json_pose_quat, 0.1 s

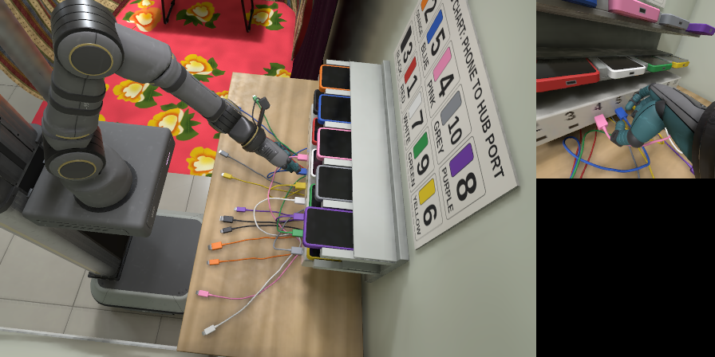R 510 117 100, 54 32 -78, 59 -80 8, 14, tips 14 21 90, 14 58 92, 5 36 62. Base. Camera 459 -325 832, -1 46 -89, 99 10 4
{"arm": {"position": [0.510, 0.117, 0.100], "rotation": [0.069, -0.892, -0.307, -0.324], "gripper": 0.014, "thumb": [0.014, 0.021, 0.090], "index": [0.014, 0.058, 0.092], "middle": [0.005, 0.036, 0.062]}, "base": [0.000, 0.000, 0.000]}

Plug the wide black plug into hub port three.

{"arm": {"position": [0.505, 0.106, 0.099], "rotation": [0.096, -0.851, -0.408, -0.317]}}
